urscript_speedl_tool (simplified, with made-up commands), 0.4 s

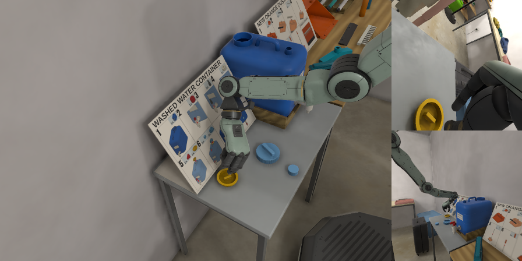R 21 857 662, -39 91 -15, 36 0 -93, 9, tips 20 36 149, 21 76 150, 8 53 89, -13 49 80. Camera 935, -7 71 70, 99 10 0

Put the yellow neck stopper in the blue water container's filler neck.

speedl(in_tool([0.024, 0.000, 0.052, 0.00, 0.00, 0.00]), a=5)
rq_move(235)
set_thumb([0.000, 0.000, 0.000])
set_index([0.000, 0.000, 0.000])
set_middle([0.000, 0.000, 0.000])
set_ring([0.000, 0.000, 0.000])
